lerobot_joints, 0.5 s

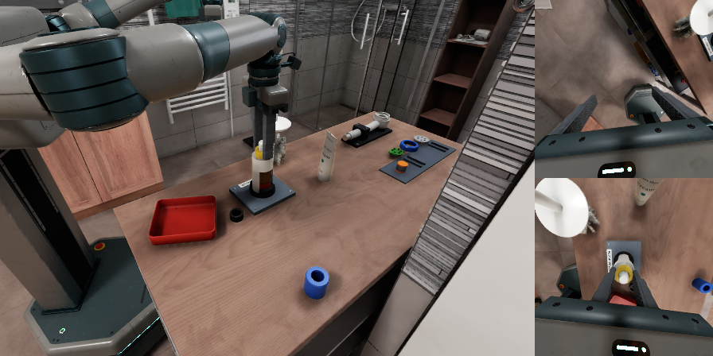R joints 102 34 -97 88 -80 91 -148, 669 -206 142, 0 0 -100, 36 -93 0, 38. L joints 115 42 -94 104 -69 97 -116, 563 215 252, 0 0 -100, 0 -100 0, 128. Torso joints 669. Camera 593 -798 491, 12 80 -59, 99 -14 2
{"right_j1.pos": 102.0, "right_j2.pos": 34.4, "right_j3.pos": -96.6, "right_j4.pos": 87.6, "right_j5.pos": -80.4, "right_j6.pos": 90.6, "right_j7.pos": -148.4, "right_grip.pos": 30, "left_j1.pos": 114.7, "left_j2.pos": 41.6, "left_j3.pos": -94.5, "left_j4.pos": 104.5, "left_j5.pos": -69.2, "left_j6.pos": 96.9, "left_j7.pos": -116.4, "left_grip.pos": 100, "t1.pos": 668.6}

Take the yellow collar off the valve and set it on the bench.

{"right_j1.pos": 105.0, "right_j2.pos": 33.9, "right_j3.pos": -94.9, "right_j4.pos": 85.7, "right_j5.pos": -78.0, "right_j6.pos": 94.1, "right_j7.pos": -148.9, "right_grip.pos": 27, "left_j1.pos": 114.7, "left_j2.pos": 41.6, "left_j3.pos": -94.5, "left_j4.pos": 104.5, "left_j5.pos": -69.2, "left_j6.pos": 96.9, "left_j7.pos": -116.4, "left_grip.pos": 100, "t1.pos": 668.7}
